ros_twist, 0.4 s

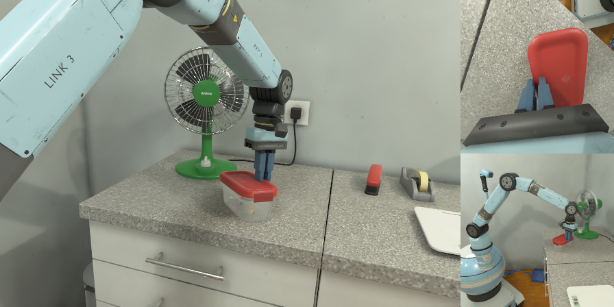R 807 366 956, -5 -3 -100, -100 3 5, 11. Camera 363 -319 1243, 44 86 -27, 89 -44 4

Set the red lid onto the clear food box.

twist: {linear: {x: -0.009, y: -0.007, z: -0.001}, angular: {x: 0.02, y: -0.04, z: 0.00}}
gripper: {position: 0.000}
